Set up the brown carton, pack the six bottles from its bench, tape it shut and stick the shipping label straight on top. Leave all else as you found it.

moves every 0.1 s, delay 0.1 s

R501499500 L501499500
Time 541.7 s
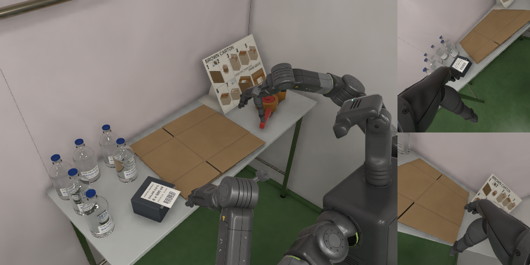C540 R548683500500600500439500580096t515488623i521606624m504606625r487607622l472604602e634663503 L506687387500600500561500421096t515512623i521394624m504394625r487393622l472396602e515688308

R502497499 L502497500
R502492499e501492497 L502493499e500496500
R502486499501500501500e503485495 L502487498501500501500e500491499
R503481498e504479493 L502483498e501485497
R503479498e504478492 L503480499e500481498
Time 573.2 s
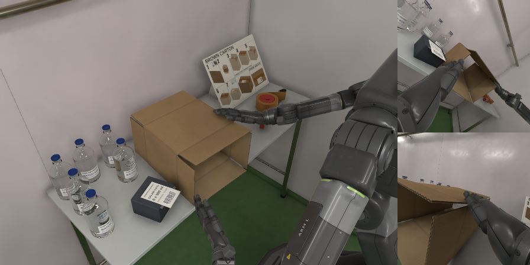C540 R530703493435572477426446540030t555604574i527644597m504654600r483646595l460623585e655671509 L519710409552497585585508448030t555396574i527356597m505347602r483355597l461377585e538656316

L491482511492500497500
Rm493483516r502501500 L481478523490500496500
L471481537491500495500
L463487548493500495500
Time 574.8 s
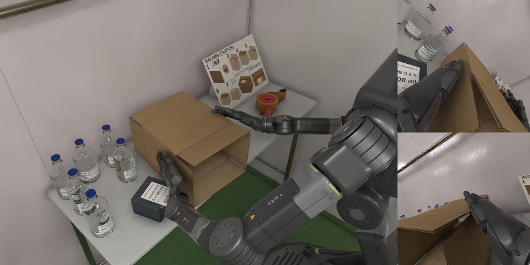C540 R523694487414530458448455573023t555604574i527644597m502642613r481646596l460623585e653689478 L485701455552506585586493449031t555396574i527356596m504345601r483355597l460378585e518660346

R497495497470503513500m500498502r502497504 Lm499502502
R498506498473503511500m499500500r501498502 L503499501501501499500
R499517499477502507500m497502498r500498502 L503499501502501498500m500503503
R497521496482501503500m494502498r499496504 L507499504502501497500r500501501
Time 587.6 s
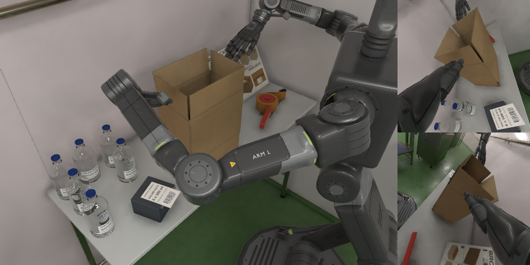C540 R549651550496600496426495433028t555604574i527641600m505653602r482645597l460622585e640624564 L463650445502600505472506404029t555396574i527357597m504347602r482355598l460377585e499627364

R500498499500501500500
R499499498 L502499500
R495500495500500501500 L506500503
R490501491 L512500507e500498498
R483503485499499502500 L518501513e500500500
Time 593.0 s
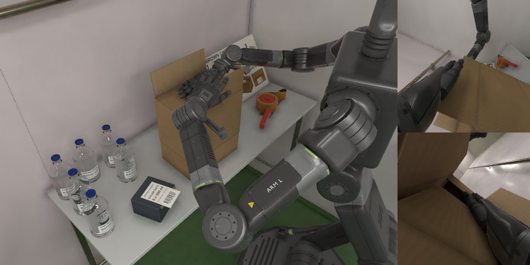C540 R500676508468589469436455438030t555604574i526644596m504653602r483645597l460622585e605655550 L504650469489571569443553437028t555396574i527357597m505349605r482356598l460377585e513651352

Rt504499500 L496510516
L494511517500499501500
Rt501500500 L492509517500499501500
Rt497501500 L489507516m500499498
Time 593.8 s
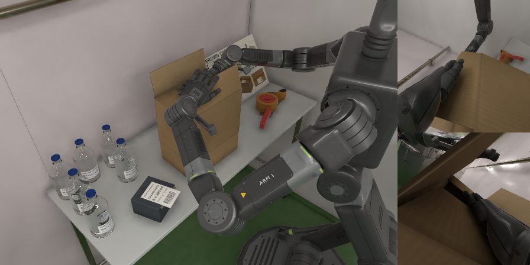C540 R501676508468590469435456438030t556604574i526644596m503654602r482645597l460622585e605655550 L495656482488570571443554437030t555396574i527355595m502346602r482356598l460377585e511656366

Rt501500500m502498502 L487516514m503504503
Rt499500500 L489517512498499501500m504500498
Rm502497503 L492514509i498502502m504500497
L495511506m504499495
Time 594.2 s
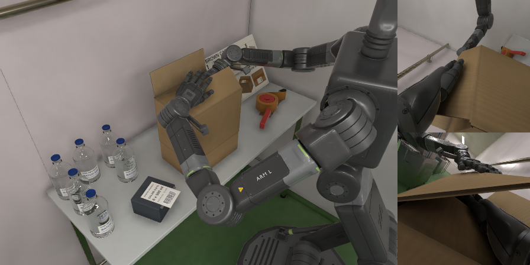C540 R500676508468590469435456438028t554604574i526644596m504652605r482645598l460622585e605655550 L491661487489570570444554437031t555396574i527354593m504347603r482356598l460377585e511658372

L498506503i498504505m503501498
Rm502500499 Lm500498499
Lm498498500
Rm502501498 Li499508509m498500502
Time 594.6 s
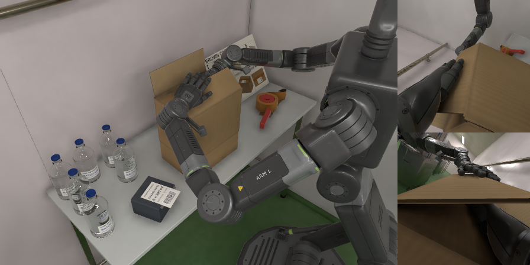C540 R500676508468590469435456438028t554604574i526644596m504651605r482645598l460622585e605655550 L490662488488570570443553437032t555396574i526353592m506345600r482356598l460377585e511658373

Rt500501500m501501498 Li499509510
R502499500m501501497
R502496502501499499500t501500500m501501497 Li500508508
R506492509501498499500t501499500m502502495 L499502499i501507508
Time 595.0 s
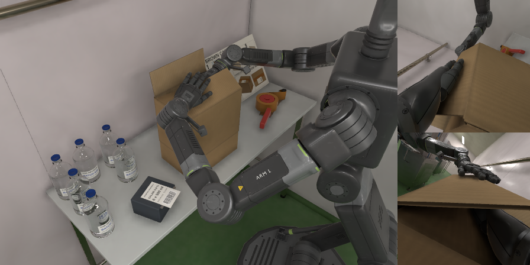C540 R501676508468590470435456438028t555605574i526644596m504651605r482645598l460622585e605654550 L490662488488570570443553437030t555396574i525356595m505346602r482356598l460377585e511658373

R513489517502498499500m502503494 Li501507508
R524489528502499499500m501503494 Li501508509
R533491535501499499500t496502501m499501498 Li501508508
R539492539t497501500m498499502 Li502507508
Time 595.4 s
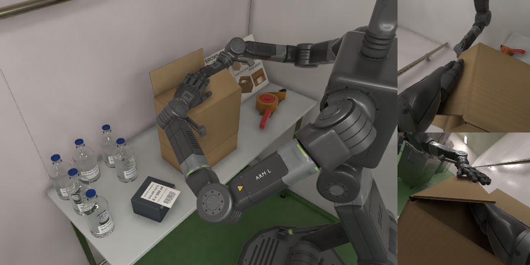C540 R509672518470591471436458436030t556604574i526644596m506655598r482645598l460622585e613651554 L490662488488570570444553437030t555396574i525357597m505347602r482356598l460377585e511658373

R540493539500500499500t498501500m499499503 Li502507507
R540493539501500499500t502499500m499499503
R540493539e536481510 L500502499i502506506
R539493537501500498500e534478509
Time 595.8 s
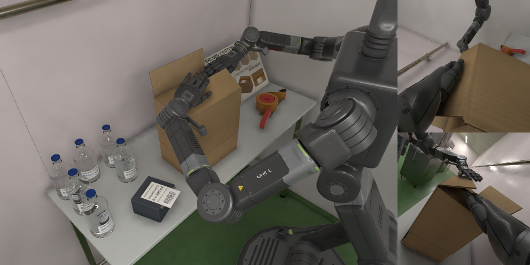C540 R524670533471591471436459435029t555604574i526644596m504654601r482645598l460622585e625647558 L490662488488570570444553437029t555396574i526357598m505347602r482356598l460377585e511658373

R539492535501500498500 L500503499498499500500i503506506
R537486521503500497500 L499506499497499498500i503506506
R534479506505500495500 L499509500495499497500i503505506
R530472488506500493500 L499513500493498495500
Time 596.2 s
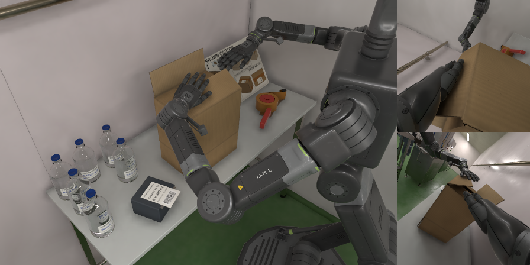C540 R542664545474593475434464434030t556604574i526644596m504654602r482645598l460622585e642634561 L490664488490572568446554435030t555396574i527357597m505347602r482356598l460377585e511658373

R526469475507500492500 L498516501492498493500i502505506
R517476469507500493500 L499516501491498492500
R506487468505501494500 L500515500491498493500t499500500i502506506e495493502
R495500469503501495500 L500514499492497494500
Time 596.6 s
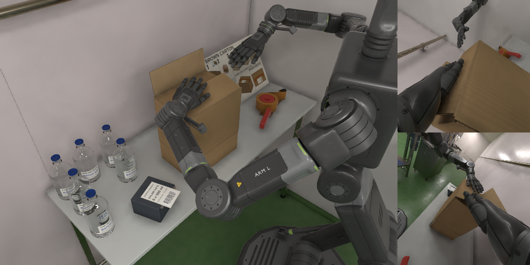C540 R550655534484597485430478432030t556604574i526644596m504654602r482645598l460622585e648625562 L490669489497580560454553428029t555396574i528358599m505347602r482356598l460377585e509657375

R487509470502501497500 L500513499493497494500t499500501
R486515474502501498500 L501507498494496496500i500504503
R489517479501501499500 L502499498496496497500i499503502
R494518487501501500500 L503487498498494499500i498502501
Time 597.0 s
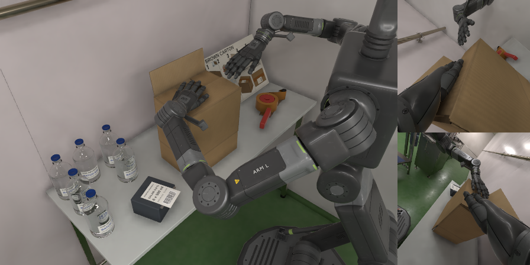C540 R545661523487598488429482432030t556604574i526644596m504654602r482645598l460622585e640632562 L491671488501584554461550423028t554396575i529360600m505347602r482356598l460377585e508655375

R498520494 L503477498500492501500t502500500
R500520498 L503470497500491501500i497502502
R501519499m500500499 L502468498500491500500i499498498
R501516499m500499501l501500500 L499469501498490497500t501500500i500496496
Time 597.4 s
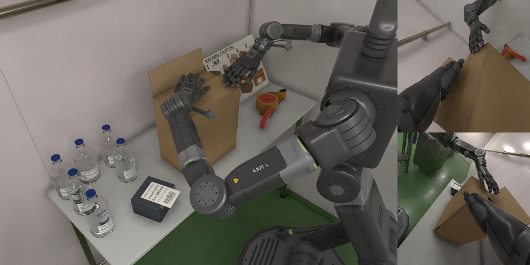C540 R544668522485598487428480433031t556604574i526644596m504656598r482648594l460623585e641634561 L491660488494584553471550418027t556396574i526361601m505347602r482356598l460377585e506650371

R501512499501500497500m500497504 L495472504495488495500t499500500i500496496
R501509500i500499502m500497504r500496505 L492474505493486493500t500500499i500498498
Ri500499502m500496506r500495506 L491475507492485491500t497499500i500499499
R500506499i500497503m500495506 L490477508491485491500t500499500
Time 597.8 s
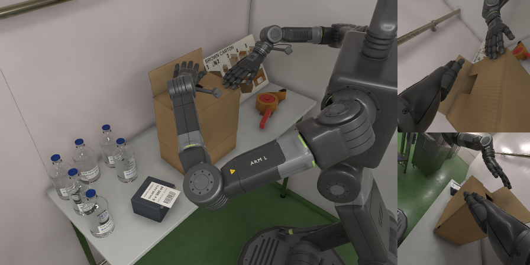C540 R544670522484598486429479433033t556604574i527646594m504658596r482648594l460623585e642635561 L489649490493590544492543410030t556396574i527357597m505347602r482356598l460377585e501642375

Ri500498503m500494507r500494507 L489479509491486491500t499500500
Ri500497504m500494507r500493508 L486486512490487491500t501500500
Ri500496505m500493509 L484496516488489491500
Ri500497503m500492509 L482504519486491492500
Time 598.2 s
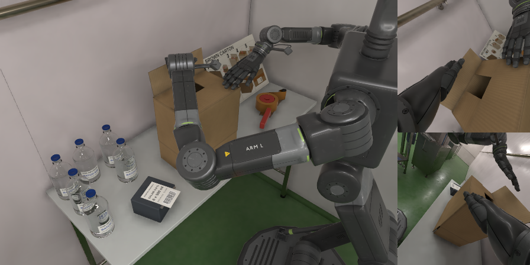C540 R544669522484598486429479433032t556604574i527645595m504657598r482646596l460623585e642635561 L484644495498596529514529405030t556396574i527357597m505347602r482356598l460377585e498633386

Rm500492509r500494507 L482509519486493493500e497478537
Ri500497504r500494507 L490511511489495494500t501501500
Ri500496505m500491510 L499511501492497496500t500501500i500501501
Rm500490511r500494506 L509512490495498498500t499500500i500501502
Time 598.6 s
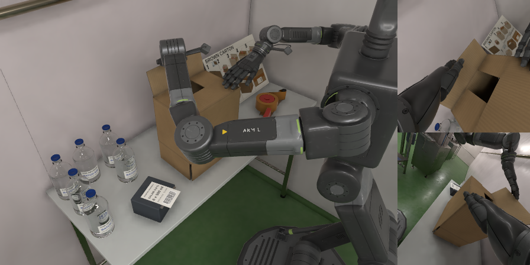C540 R544669522483598486429478433031t556604574i527645596m504656599r482645597l460623585e642635561 L480647499505599514523513404032t556396574i527353592m504345600r482356598l460377585e497627397

Ri500498503m500490511r500495505 L516513483i500502503m500501501
Ri500497502m500490511r500495505 L519515479i499502503m501504505
Ri499498502m499489511r500495505 L519519479497501499500i498504505
Ri499497503 L519525480497501499500i498505506m501505506l500502503
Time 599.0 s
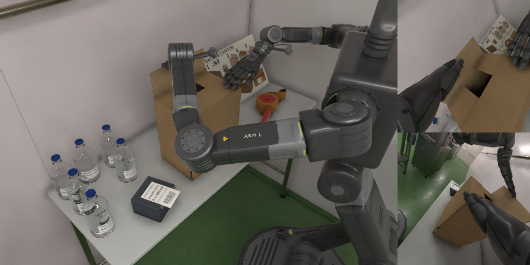C540 R544669521483598486429478433030t556604574i528644596m505655600r483645598l460623585e642635561 L486648494503599516524515404034t555396574i528353592m503341594r482352594l460375583e497629391

Ri499496504m499489511 L518530481497500498500m501506507r501503504
Rm499489511 L515536483497500498500i497506507m502507509
L512541486497500499500i497506508m502508510l500505506
Ri500496504m501489511 L509545490498500499500i496507508m501508510r501505506l500506507
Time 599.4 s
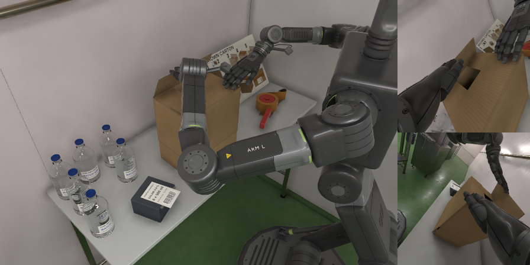C540 R544669521483598486428478434029t556604574i525643597m500654601r481644598l460623585e642635561 L493655486498597525522524406034t555396574i529353592m505342595r482352593l460374582e499638378

Ri501496504 L506545493499499499500i495507509m501508511r501506507
Rm504489512 L503541496501499501500i495508509m500507509r500505506
Ri501502498r503496504 L502537498503499502500i494506507m500509511r500504505l500503502
Ri501503497m506488512 L502533498504499502500i493504505m500509509l500502501
